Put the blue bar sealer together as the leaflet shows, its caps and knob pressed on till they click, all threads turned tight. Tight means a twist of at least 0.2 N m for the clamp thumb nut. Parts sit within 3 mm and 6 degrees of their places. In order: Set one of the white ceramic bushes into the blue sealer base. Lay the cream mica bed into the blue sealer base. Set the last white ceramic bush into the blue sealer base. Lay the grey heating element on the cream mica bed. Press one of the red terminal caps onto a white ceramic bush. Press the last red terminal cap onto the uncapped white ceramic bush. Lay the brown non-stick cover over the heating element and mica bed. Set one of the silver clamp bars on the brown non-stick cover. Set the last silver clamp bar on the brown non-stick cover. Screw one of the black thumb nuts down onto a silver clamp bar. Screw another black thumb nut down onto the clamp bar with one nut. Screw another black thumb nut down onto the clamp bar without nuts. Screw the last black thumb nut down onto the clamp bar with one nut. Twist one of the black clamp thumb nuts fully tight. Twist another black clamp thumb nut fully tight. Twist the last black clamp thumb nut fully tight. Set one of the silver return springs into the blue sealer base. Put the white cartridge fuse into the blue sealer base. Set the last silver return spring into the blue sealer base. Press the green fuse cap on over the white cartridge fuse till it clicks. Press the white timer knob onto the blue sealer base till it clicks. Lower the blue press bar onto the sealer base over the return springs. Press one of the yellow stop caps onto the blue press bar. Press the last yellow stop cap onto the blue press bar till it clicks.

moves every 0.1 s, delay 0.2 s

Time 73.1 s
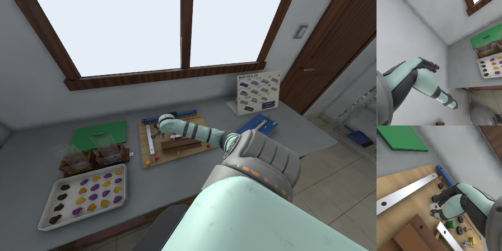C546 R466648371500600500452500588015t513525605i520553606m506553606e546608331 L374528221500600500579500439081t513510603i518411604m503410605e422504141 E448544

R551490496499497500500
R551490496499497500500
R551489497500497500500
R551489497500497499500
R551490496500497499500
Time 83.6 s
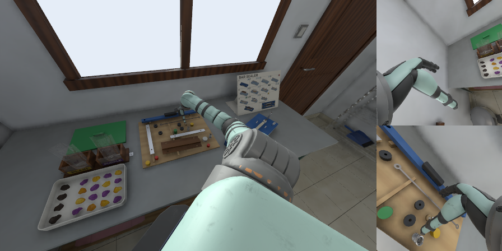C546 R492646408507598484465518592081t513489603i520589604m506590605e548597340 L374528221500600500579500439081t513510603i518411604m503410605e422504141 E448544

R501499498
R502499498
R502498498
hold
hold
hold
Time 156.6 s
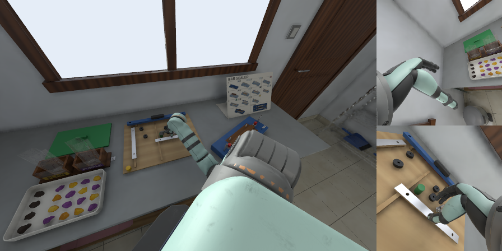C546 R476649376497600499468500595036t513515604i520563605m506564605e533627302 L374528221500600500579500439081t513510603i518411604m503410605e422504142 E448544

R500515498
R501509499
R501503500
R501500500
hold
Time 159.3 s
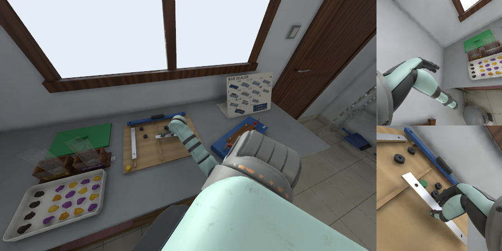C546 R477650375497600499467500594017t513524604i519554605m505553605e534627301 L374528221500600500579500439081t513510603i518411604m503410605e422504141 E448544

R553492496502495499500e547494490
R554494496503495499500t501521492e548491488
R553495496503495500500
R552495496502495500500
R552494496502495499500
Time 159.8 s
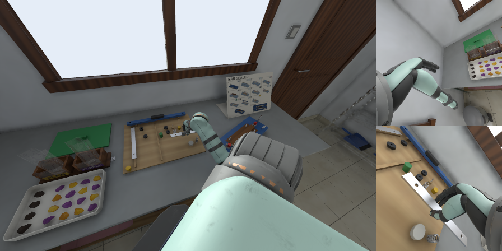C546 R503644374498600503459496591017t513525604i519554605m505553605e555625296 L374528221500600500579500439081t513510603i518411604m503410605e422504142 E448544

R552494496503496499500
R552494496503496500500
R552494496502495500500e531480481
R552494497502495499500e527480482
R552494497503495499500e525479482
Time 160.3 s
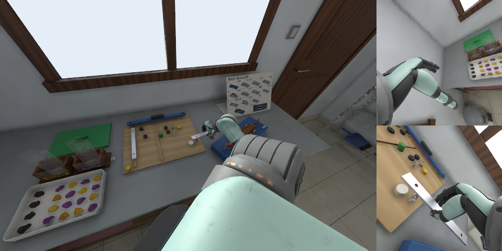C546 R532641372497600508451492587017t512525604i519554605m505554605e578615286 L374528221500600500579500439081t513510603i518411604m503410605e422504142 E448544

R552494496503495500500e522479483
R552494496503496500500e519481485
R552494496503496499500e516482488
R551494496502495500500t501520493e513484492
R551494496502495500500e510487495
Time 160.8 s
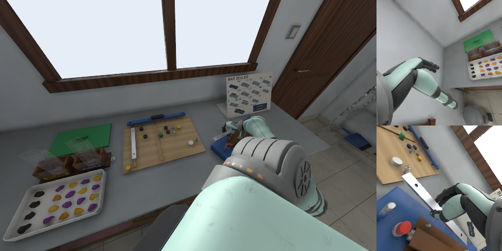C546 R561638371496599513443487581017t512525604i519554605m505554605e591604277 L374528221500600500579500439081t513510603i518411604m503410605e422504142 E448544

R547498497503496499500
R538504497502497499500
R524508498501498500500
R509509499
R501506500
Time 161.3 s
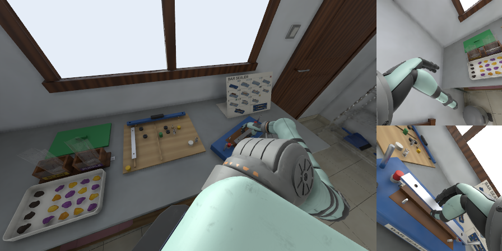C546 R587638369495598517436484575017t512525604i519554605m505554605e596598274 L374528221500600500579500439081t513510603i518411604m503410605e422504142 E448544

R499502500500500499500
R499500500
hold
hold
hold
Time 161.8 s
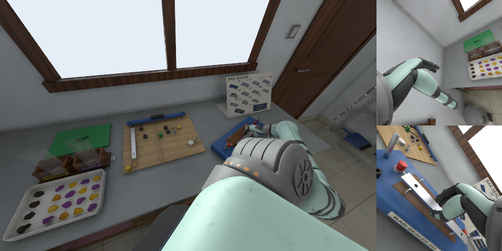C546 R590641369495598517436484575017t512525604i519554605m505554605e595599275 L374528221500600500579500439081t513510603i518411604m503410605e422504142 E448544

hold
R499498500
R498498500
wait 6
R499500499501499501500
R498501499
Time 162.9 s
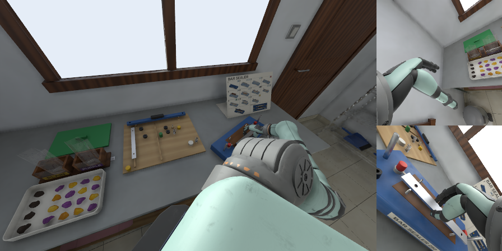C546 R589641369495598517436484575017t512525604i519554605m505554605e595599275 L374528221500600500579500439081t513510603i518411604m503410605e422504142 E448544

R498504499501500501500
R499507499501500501500
R500508499
R500506500
R499503500
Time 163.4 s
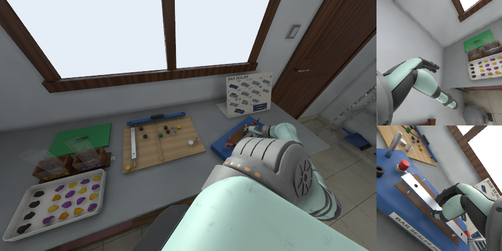C546 R589644369493598519435481574017t512525604i519554605m505554605e593601275 L374528221500600500579500439081t513510603i518411604m503410605e422504142 E448544

hold
hold
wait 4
Rt500510497i500495498m500494497
Rt500501500i500499500m500499500
R500498500t500499500i500501500m500501500
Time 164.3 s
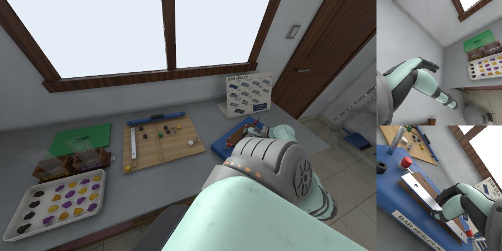C546 R589646369493598519435481574017t512525604i519554605m505554605e592602275 L374528221500600500579500439081t513510603i518411604m503410605e422504142 E448544

Rt500499500i500502500m500502500
Rt500499500i500502500m500502500
Rt500498500i500503500m500503500
Rt501494500i500506500m500506500
hold
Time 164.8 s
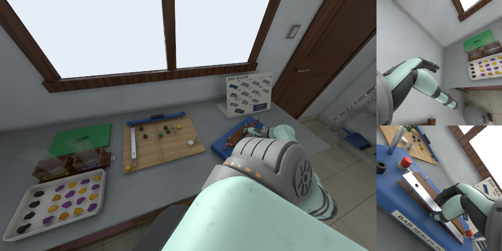C546 R589646369493598519435481574021t511522604i519556605m505556605e592602275 L374528221500600500579500439081t513510603i518411604m503410605e422504142 E448544

hold
hold
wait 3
R499498500
R499494500
R500488500
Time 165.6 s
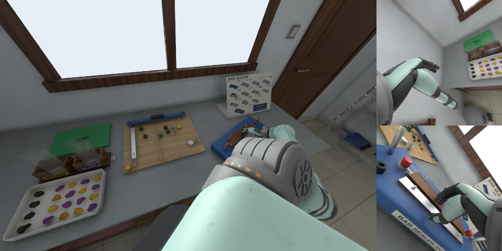C546 R589646369493598519435481574033t512516604i520562605m505562606e592602275 L374528221500600500579500439081t513510603i518411604m503410605e422504142 E448544

R492484500500498500500
R477483499500495500500
R463487499499492499500
R453494500498490499500
R448498500498490500500e495506509
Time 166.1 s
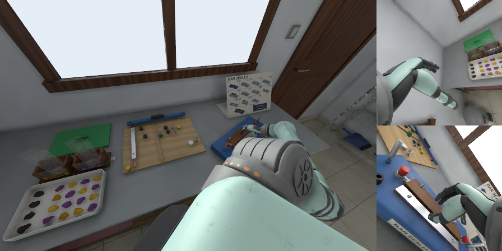C546 R584640368493598519433481572033t512516604i520562605m505562606e594600274 L374528221500600500579500439081t513510603i518411604m503410605e422504142 E448544

R447499500499489500500e493508511
R447500499499489499500e494507514
R447500499498489499500e494506518
R447500499498489500500e493506521
R447499500498489500500e491507524
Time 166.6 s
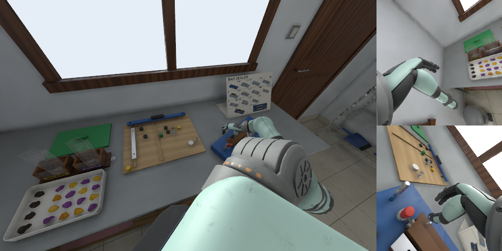C546 R556639368492599514419485557033t512516604i520562605m505562606e592602279 L374528221500600500579500439081t513510603i518411604m503410605e422504142 E448544

R446499500499489499500
R447500499499489499500
R447500499498489499500
R447499499498490499500e480508531
R447499499499490499500
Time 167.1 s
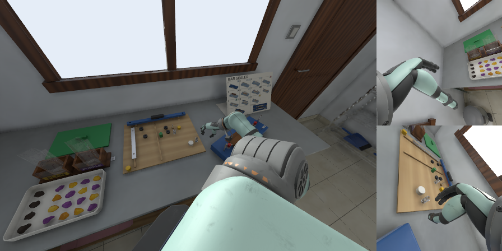C546 R526640367492599510409488540033t512516604i520562605m505562606e587606293 L374528221500600500579500439081t513510603i518411604m503410605e422504142 E448544

R447499499499489500500
R448499499499489500500
R448499499499489499500e467506531
R447499499499489499500e462506529
R447499499499489499500e460505527
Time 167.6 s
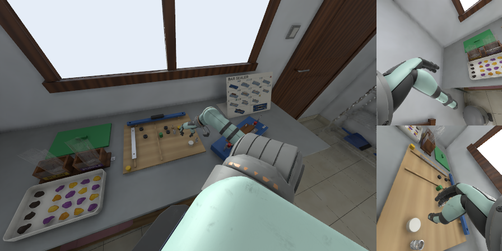C546 R497641366492600505402491520033t512516604i520562605m505562606e574609311 L374528221500600500579500439081t513510603i518411604m503410605e422504142 E448544

R447499499499490499500
R447499498500490499500
R448499498500489499500
R448499499500489499500
R448498499500489499500e447496513
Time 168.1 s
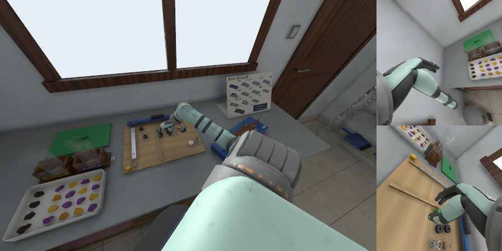C546 R467641366495600502400495500033t512516604i520562605m505562606e551611326 L374528221500600500579500439081t513510603i518411604m503410605e422504141 E448544

R448499498500490499500
R448499498500490499500
R447499498500490499500
R452502498500490499500
R461507499500492499500
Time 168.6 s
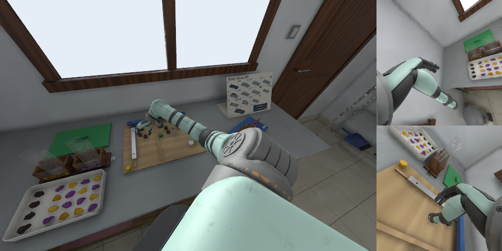C546 R438642365498600500402498479033t512516604i520562605m505562606e522607334 L374528221500600500579500439081t513510603i518411604m503410605e422504141 E448544

R475510499500495500500
R490510499
R499507499
R502503500
R502501500
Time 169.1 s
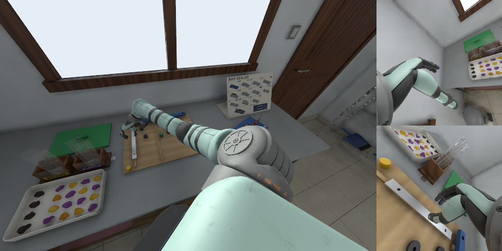C546 R420646365500600500406500467033t512516604i520562605m505562606e501599333 L375528221500600500579500439081t513510603i518411604m503410605e423504141 E448544

hold
hold
hold
hold
hold
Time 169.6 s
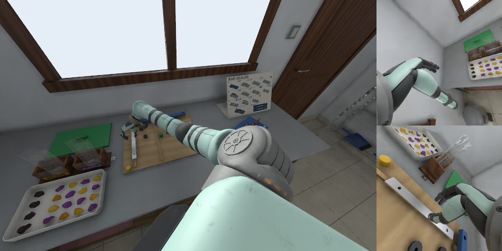C546 R420648365500600500406500467033t512516604i520562605m505562606e500599333 L375528221500600500579500439081t513510603i518411604m503410605e423504141 E448544

hold
R503498499
hold
R502498500
hold
hold
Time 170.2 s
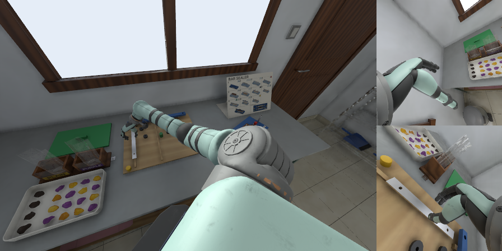C546 R420647365500600500406500467033t512516604i520562605m505562606e501600333 L375528221500600500579500439081t513510603i518411604m503410605e423504141 E448544

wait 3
R501504499
R501511499
R501517499
R501520499501500499500
R501516499
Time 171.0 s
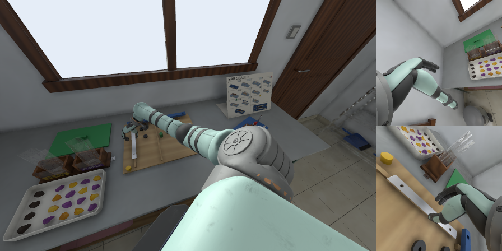C546 R420651365500600500406500467033t512516604i520562605m505562606e500600332 L375528221500600500579500439081t513510603i518411604m503410605e423504141 E448544

R501509500500500500500
R501503500
hold
hold
Rt500503500i500498500m501497500
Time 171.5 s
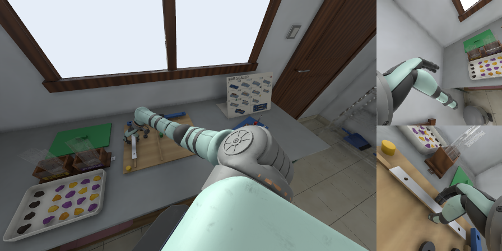C546 R421658365500600500406500467033t512516604i520562605m505562606e497600331 L375528221500600500579500439081t513510603i518411604m503410605e423504141 E448544

R501499499t500505500i500495500m501495500
Rm500495500
Rt500504500i500495500m500494500
Rt500504500i500495500m500494500
Ri500495500m500494500
Rt500499500i500495500m500499499
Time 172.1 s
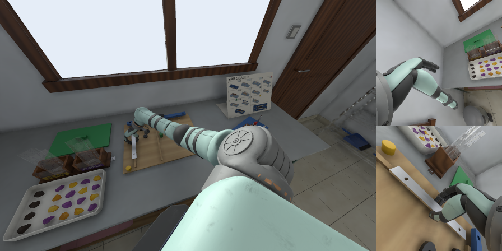C546 R421658364500600500406500467022t513521604i520556605m505556606e497600331 L375528221500600500579500439081t513510603i518411604m503410605e423504141 E448544

Rt501500500i500499500m500498499
Rt501505499m500497499
Rt501511498i500498499m500495499
R501497500t501513497i500496498m499494498
R501492500
R503486500i499494498m499493497
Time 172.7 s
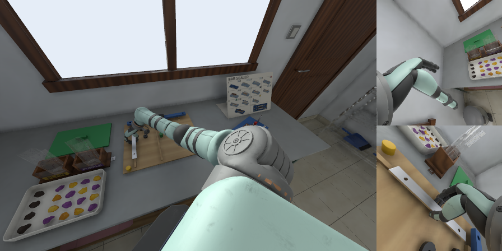C546 R421658364500600500406500467018t513522604i520554605m506553606e497600331 L375528221500600500579500439081t513510603i518411604m503410605e423504141 E448544

R513479501500502500500t500511497
R525475502500505499500
R538482503500508499500
R549491505500510499500
R553495506500510499500
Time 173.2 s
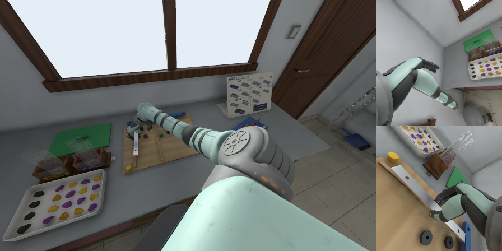C546 R428649365501600501404501472018t513523604i520553605m505553605e507603333 L375528221500600500579500439081t513510603i518411604m503410605e423504141 E448544

R553495506500511498500
R552495506500511498500e546506494
R553495506499511498500
R553496506499511498500
R553496506500511498500
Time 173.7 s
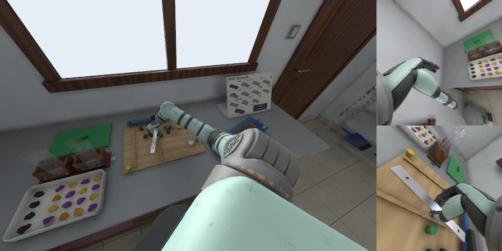C546 R456647369504600501400504493018t513523604i520553605m505553605e534609332 L374528221500600500579500439081t513510603i518411604m503410605e422504141 E448544

R552495506500511498500
R552495505499511499500
R552495505499511498500e537494485
R552495506500511498500
R551495506500510498500
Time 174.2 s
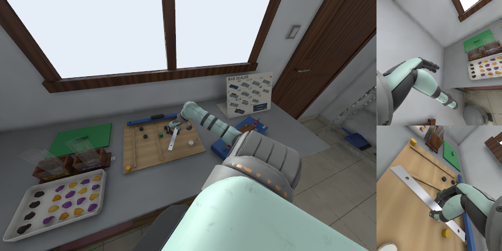C546 R485645372507600499401507514018t513523604i520553605m505553605e559607327 L374528221500600500579500439081t513510603i518411604m503410605e422504141 E448544

R552495506499510498500
R552495505499511498500
R552495505500511498500e526491481
R551494506500511498500e522492481
R552494506499511498500e521491483
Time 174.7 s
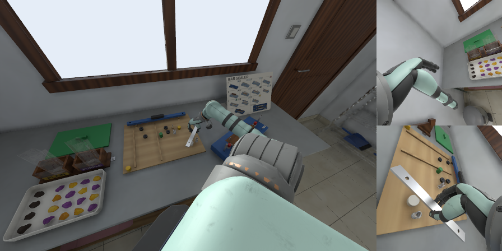C546 R514643376509600497407510534018t513523604i520553605m505553605e578601318 L374528221500600500579500439081t513510603i518411604m503410605e422504141 E448544

R552495505499511498500
R551496505499511498500
R551494506499511498500
R551495506499511498500
R551495506500511498500
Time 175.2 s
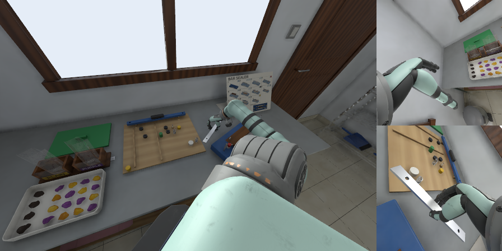C546 R543640380511599493416513553018t513523604i520553605m505553605e589596308 L374528221500600500579500439081t513510603i518411604m503410605e422504142 E448544

R551495506500511498500
R551495505499511498500t499511497i500495499m500494498e506494494
R549496505499510498500
R542501504499509498500
R532507503499507499500
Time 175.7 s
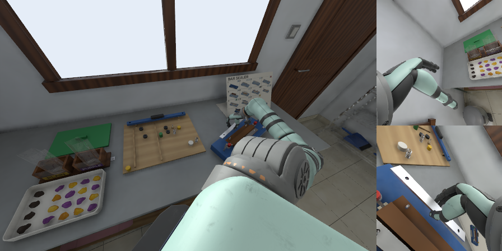C546 R572638383511599489429516569018t512523604i520553605m505553606e595591303 L374528221500600500579500439081t513510603i518411604m503410605e422504142 E448544

R517509502
R504508501500501499500
R499504500
R499501499
hold
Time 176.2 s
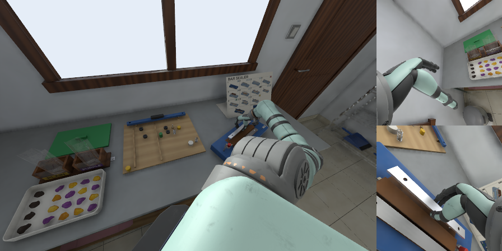C546 R583643385511598487436517575018t511523604i520553605m505553606e595591303 L374528221500600500579500439081t513510603i518411604m503410605e422504141 E448544

Rt502512497i499495499
hold
hold
R499498500
hold
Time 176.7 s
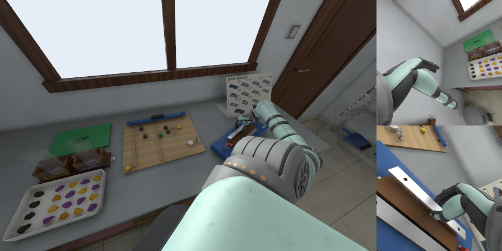C546 R583643385511598487436517575018t512523604i520553605m505553606e594591303 L374528221500600500579500439081t513510603i518411604m503410605e422504142 E448544

R497498500
hold
hold
R499498499
hold
hold
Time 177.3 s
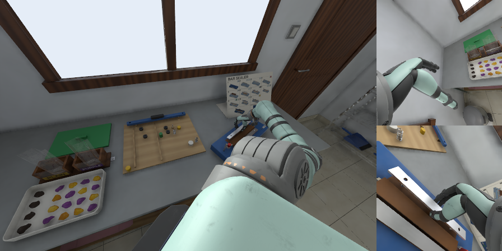C546 R583643385511598487436517575018t512523604i520553605m505553606e594591303 L374528221500600500579500439081t513510603i518411604m503410605e422504142 E448544

hold
hold
R500498499
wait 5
R500499499501500500500
R500501499502501501500
R500505499
R499507499
hold
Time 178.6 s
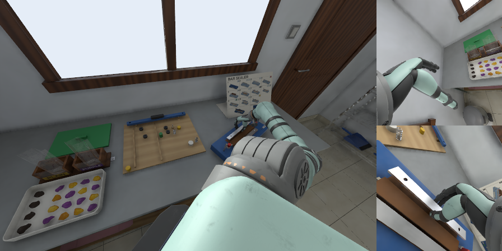C546 R583644385510599488436516575018t512523604i520553605m505553606e594592302 L374528221500600500579500439081t513510603i518411604m503410605e422504142 E448544

hold
R500498500
hold
hold
Rt502512497i498494498
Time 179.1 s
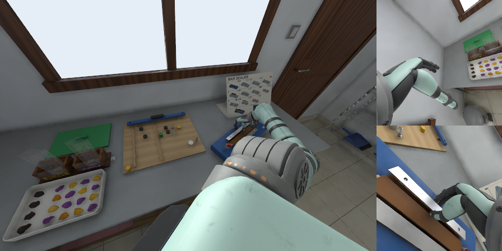C546 R583646385510599488436516575018t512523604i520553605m505553606e593593302 L374528221500600500579500439081t513510603i518411604m503410605e422504142 E448544

hold
hold
Rt501506499i500497499m500497499
Rt499500500i501500500m500501500
Rt500499500i501501500
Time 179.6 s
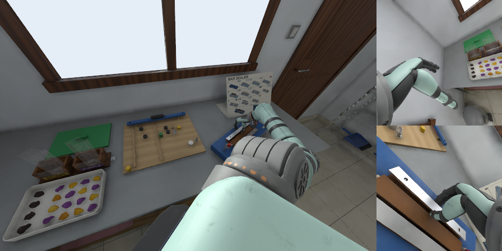C546 R583646385510599488436516575018t512523604i519553605m505553606e593593302 L374528221500600500579500439081t513510603i518411604m503410605e422504142 E448544

Rt500499500i500502500m500502500
Rt500498500i500503500m500502500
Rt500497500i500503500m500503500
Rt500492500i500509500m500510500
Rt500494500m500509499
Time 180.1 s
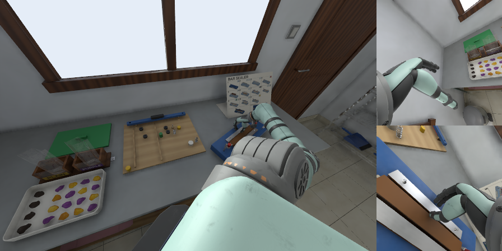C546 R583646385510599488436516575023t512521605i520556605m505556606e593593302 L374528221500600500579500439081t513510603i518411604m503410605e422504142 E448544

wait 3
Rt501500500
hold
R500498499m500499500
R500494499
R499488499
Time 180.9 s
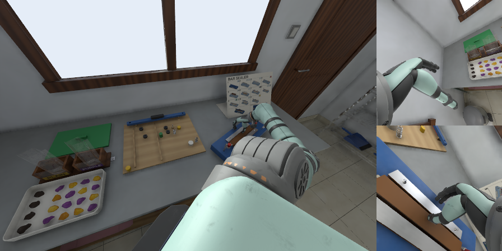C546 R583646385510599488436516575038t513514605i520564605m505565605e594593302 L374528221500600500579500439081t513510603i518411604m503410605e422504142 E448544

R491484500501500500500
R477482501501499500500
R463486501501498501500
R453493502501497501500
R448498502501497501500e490509510
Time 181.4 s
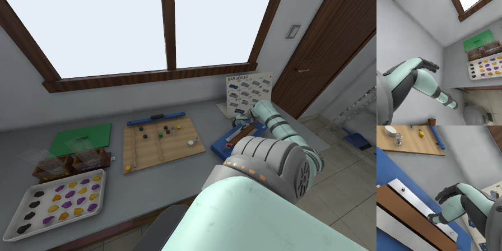C546 R578640385511599489436515575037t513514605i520564605m505564605e595591302 L374528221500600500579500439081t513510603i518411604m503410605e421504142 E448544

R446500502501497502500
R446500502501497502500
R447499502501497502500
R447499503501497502500
R447499502501497501500e480510520
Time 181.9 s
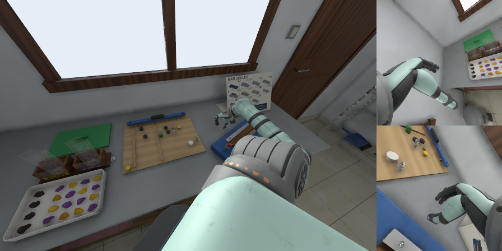C546 R550639386509599492432512572037t513514605i520564605m505564605e590595307 L374528221500600500579500439081t513510603i518411604m503410605e422504142 E448544

R447499502501497501500e477512519
R447499502501497502500
R447499502501497502500
R447499502501497502500
R447499502501497502500
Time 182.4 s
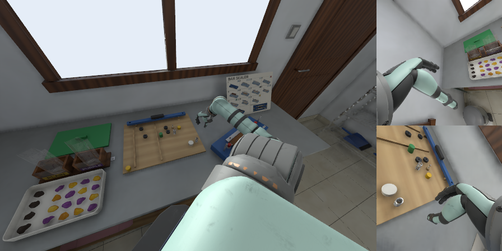C546 R520640388508600494427510568037t513514605i520564605m505564605e579599318 L374528221500600500579500439081t513510603i518411604m503410605e422504142 E448544

R447499502501497502500e464511516
R448499502501497502500e461511514
R448499502502497501500
R448499501502497501500
R448499501501497502500
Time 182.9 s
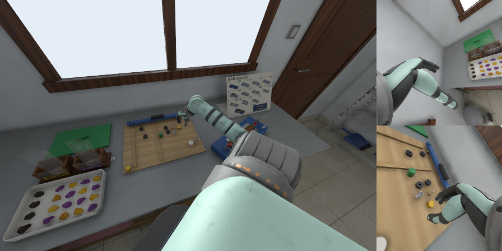C546 R490641389505600495424507564037t513514605i520564605m505564605e560605329 L374528221500600500579500439081t513510603i518411604m503410605e422504141 E448544

R448498502501497502500
R448499502502497502500
R448499502502497502500
R447499502501497502500
R448499501501497502500
